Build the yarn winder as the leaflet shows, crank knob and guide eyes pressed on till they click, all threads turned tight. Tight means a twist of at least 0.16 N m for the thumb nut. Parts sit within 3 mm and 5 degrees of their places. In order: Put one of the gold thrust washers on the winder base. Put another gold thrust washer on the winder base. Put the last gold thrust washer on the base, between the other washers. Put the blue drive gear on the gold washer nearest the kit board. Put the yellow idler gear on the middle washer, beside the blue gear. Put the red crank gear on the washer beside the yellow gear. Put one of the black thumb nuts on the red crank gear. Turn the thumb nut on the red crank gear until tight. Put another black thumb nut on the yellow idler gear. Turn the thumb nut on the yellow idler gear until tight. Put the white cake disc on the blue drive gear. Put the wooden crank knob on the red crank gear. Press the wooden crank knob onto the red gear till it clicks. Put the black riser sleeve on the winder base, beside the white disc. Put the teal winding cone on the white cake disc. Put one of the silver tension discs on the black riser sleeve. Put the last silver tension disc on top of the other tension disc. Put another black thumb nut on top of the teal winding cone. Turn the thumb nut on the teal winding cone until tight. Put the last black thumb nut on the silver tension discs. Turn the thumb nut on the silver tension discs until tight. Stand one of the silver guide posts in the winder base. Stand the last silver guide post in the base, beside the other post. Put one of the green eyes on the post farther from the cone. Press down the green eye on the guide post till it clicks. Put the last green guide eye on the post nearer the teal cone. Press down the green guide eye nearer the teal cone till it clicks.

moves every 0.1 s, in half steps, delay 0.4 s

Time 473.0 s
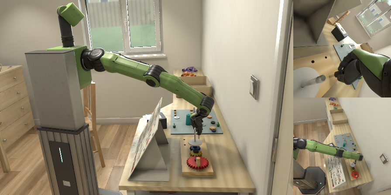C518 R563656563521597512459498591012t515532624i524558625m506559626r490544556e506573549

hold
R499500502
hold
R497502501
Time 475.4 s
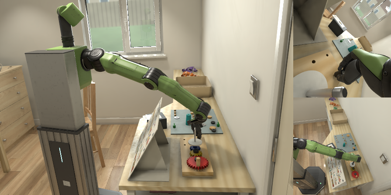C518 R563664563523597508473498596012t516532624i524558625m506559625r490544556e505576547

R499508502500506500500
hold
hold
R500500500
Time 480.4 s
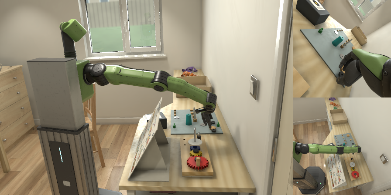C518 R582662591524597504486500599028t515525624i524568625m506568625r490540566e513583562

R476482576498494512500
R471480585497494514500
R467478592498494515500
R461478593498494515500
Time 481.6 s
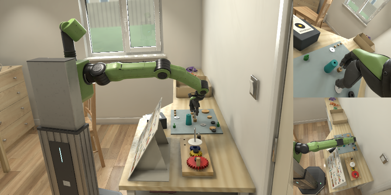C518 R566655628503600501478500598044t515517624i524577625m507577625r490540566e517569579

R500500500
hold
R499502502500502500500
R496512503500506500500
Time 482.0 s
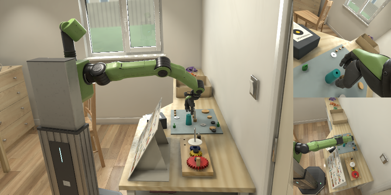C518 R561657632500600500477500597044t515517624i524577625m507577625r490540566e517569580

R495522502500512500500
R493528501502516501500
R493526501502516501500
R494522499500514500500
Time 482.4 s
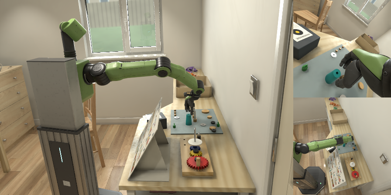C518 R561657632500600500478500598044t515517624i524577625m507577625r490540566e517569580

R496516500500510500500
R498510499500506500500
hold
hold
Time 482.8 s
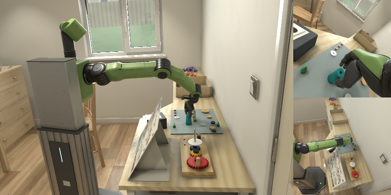C518 R559662632500600500489500599044t515517624i524577625m507577625r490540566e517570578

Rt500506500i500496500m500495500
Ri500495500
Rt500506500i500495500m500495500
Rt500505500i500495500m500495500
Rt500504500i500495500m500495500
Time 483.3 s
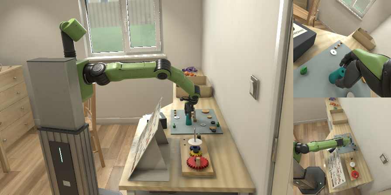C518 R559664632500600500493500600044t515517624i524577625m507577625r490540566e517571577

Rt500504500i500495500m500494500
R499500502t500502500i500495500m500497500
Rt500504499i499498500m500498499
Rt501513497i499496499m500495498r500500498
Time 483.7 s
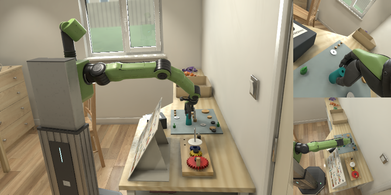C518 R559664632500600500493500600031t515524625i524571625m506571626r490540566e517571577

Rt502521494i498492497m499491496r500500497
R500498500t502522493i499490497m499490496r500500497
R500492500500494500500t502522493i499489497m499489496r500500497
R500484500500486500500m500489496r500500497
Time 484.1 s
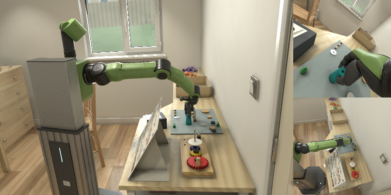C518 R559664632500600500493500600027t515525625i524567626m506567626r490540566e517571577

R500476500500480500500r500500497
R500474500500478500500i498489497r500500497
R500482500500484500500
R500492500r500501497
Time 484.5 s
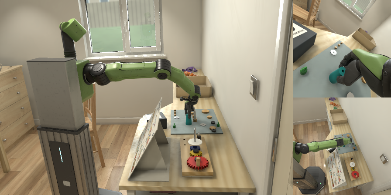C518 R559663632500600500490500599024t515528624i524567625m506567625r490540562e517571578

hold
hold
R493480521501494503500r500501499
R487460543501488503500
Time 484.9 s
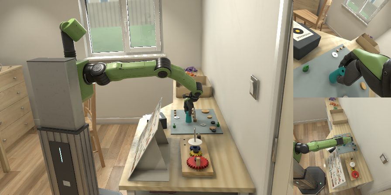C518 R559659632500600500478500598024t515528624i524567625m506567625r490540559e517570579

R479442562501484503500
R474436566501482503500r500501499
R470428570503480504500
R465424570503480502500
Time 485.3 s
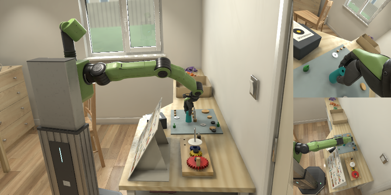C518 R559658633500600500477499597024t515528624i524567625m506567625r490541557e517569580

R462420568502480501500
R461418565500480500500
R459420560500480500500
R458426554501482498500
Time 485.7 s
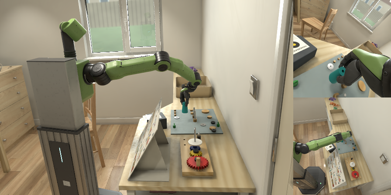C518 R554645646498600501464498593024t515528624i524567625m506567625r490543556e516561588

R463432546501484498500
R468442537501488498500
R474454526501490498500
R479464520500492500500
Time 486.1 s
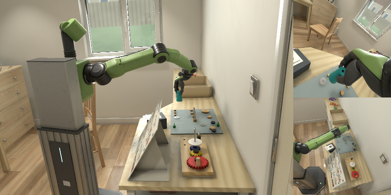C518 R545627661498600501450498587024t515528624i524567625m506567625r490543555e513549598

R488480509500496500500e493488508
R496492503
hold
hold
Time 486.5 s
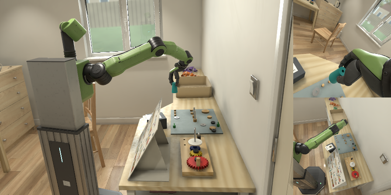C518 R540617668499600501443498582024t515528624i524567625m506567625r490543555e510544601

hold
R499500502
B500500497
Rt501521494 B500500489
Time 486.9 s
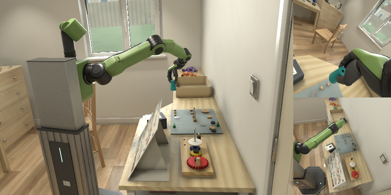C518 R538615669499600501442499581024t515528624i524567625m506567625r490543555e510542602

B500500477
R502500496 B500500464
B500500452
R502500496 B500500442
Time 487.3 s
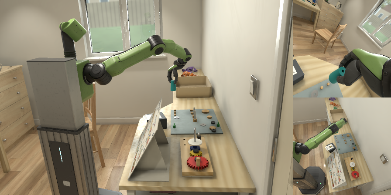C518 R538615669499600501442499582024t515528624i524567625m506567625r490543555e510542601

R501498498 B500500433
B500500427
B500500422
R501500498 B500500418
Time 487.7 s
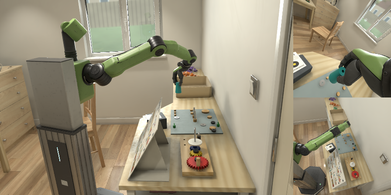C518 R547615652499600501452499587024t514528624i524566625m506567625r490543555e511542590

B500500417
B500500418
B500500421
B500500425
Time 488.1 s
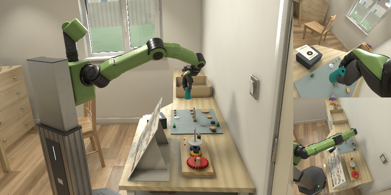C518 R558615616500600501471498596024t514528624i524566625m506567625r490543555e509542565

B500500432
B500500440
R498498504 B500500451
B500500462
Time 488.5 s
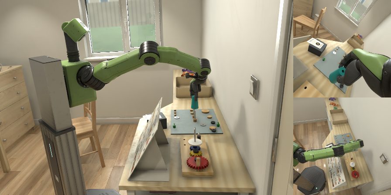C518 R560615572500600502496498600024t514528624i524566625m506567625r490543555e499543531

B500500473
R501500504 B500500486
R501500504
hold
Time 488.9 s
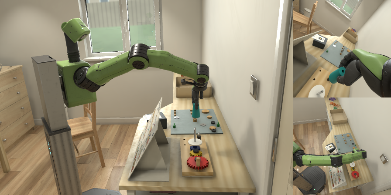C518 R557615548500600502510498600024t514528624i524566625m506567625r490543555e492542518

hold
hold
hold
R508518490500512500500
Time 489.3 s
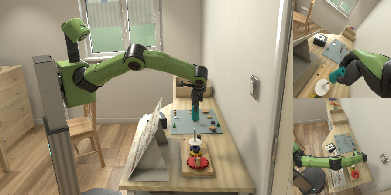C518 R555615542500600502514498599024t514528624i524566625m506567625r490543555e488542512

R514534482500522500500
R516542482500526500500
R515536486500522500500
R508522492500514500500
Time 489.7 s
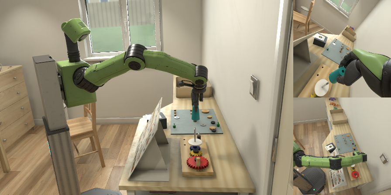C518 R556616542500600501516499599024t514528624i524566625m506567625r490543555e488543512

hold
R500500502
hold
R499500502500498500500
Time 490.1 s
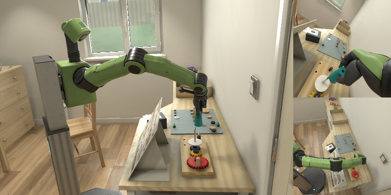C518 R558623539500600501530499595024t514528624i524566625m506567625r490543555e488546510

R496500501500494500500
R490500502498490500500
R488500503498488500500
R488502503500486500500
R488502501500486500500
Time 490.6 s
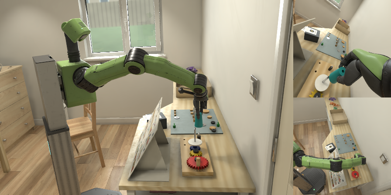C518 R558623539500600501531499595024t514528624i524566625m506567625r490543555e488546510

R488502501500486500500
R490502502498488500500
R490504502498492500500t503521493i498488497m500490497
R494506501
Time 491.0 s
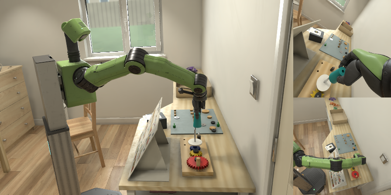C518 R556623539500600501523499597024t514528624i524566625m506567625r490543555e489546511

R498508500500502500500
R500508500500504500500
R500508500500504500500
R498508500500504500500
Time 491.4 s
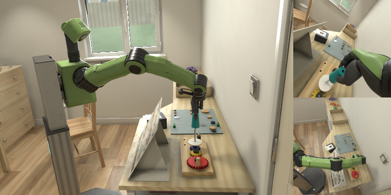C518 R554624540500600500515500599024t514528624i524566625m506567625r490543555e489546511

R498508500500504500500
R500510500500504500500
R500510500500506500500
R500512500500506500500
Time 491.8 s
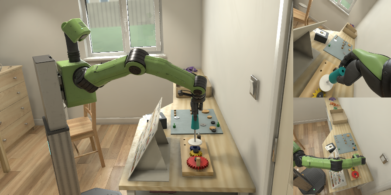C518 R554626539500600500517500599024t515528624i524567626m506567626r490543555e489547511

R500512500500506500500
R500512500
R500510502500504500500
R500510502500506500500
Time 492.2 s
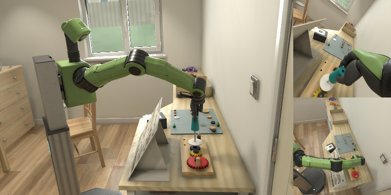C518 R554628539500600500520500598024t515528624i524567626m506567626r490543555e489548510

R500512500500506500500
R498512500500506500500
R500512500500506500500
R500510500500506500500
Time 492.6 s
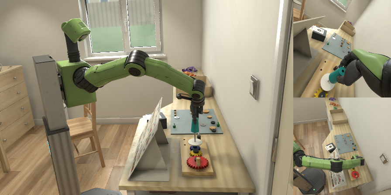C518 R554631540500600500524500597024t515528624i524567626m506567626r490543555e489548509

R500510500500506500500
R500512502500506500500
R500512502500508500500
R500512500500508500500
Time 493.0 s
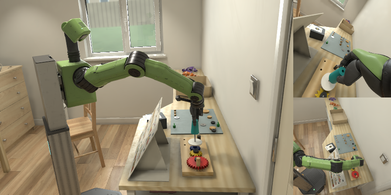C518 R554633539500600500528500596024t515528624i524567626m506567626r490543555e489549509

R500510500500506500500
R500510500500506500500
R500512500500508500500
R500512500500508500500
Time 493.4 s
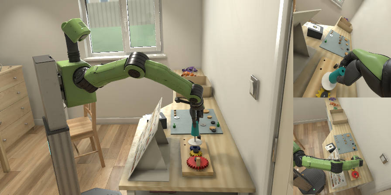C518 R554635540500600500532500595024t515528624i524567626m506567626r490543555e489550508

R499512502500508500500
R500510502500508498500
R500512500500508498500
R500510500500508500500
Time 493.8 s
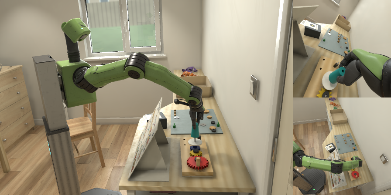C518 R554638539500600500537500593024t515528624i524567626m506567626r490543555e488551508

R500512500500508500500
R500512500500508500500
R500512500500508500500
R500510500500508500500
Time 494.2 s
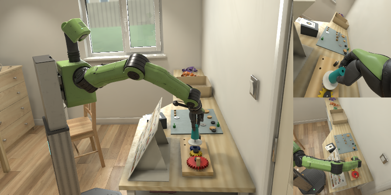C518 R554641539500600500542500591024t515528624i524566626m506566626r490543555e488552507

R500512502500508500500
R500512502500510500500
R500512500500510500500
Rt501522493
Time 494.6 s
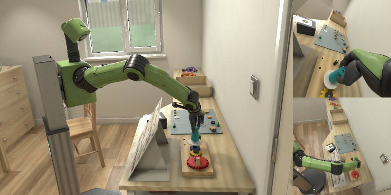C518 R554643539500600500548500588024t515528624i524566626m506566626r490543555e488552506

hold
hold
Rt501516495i499491497m500493497
Rt500506499i500497499m500497499
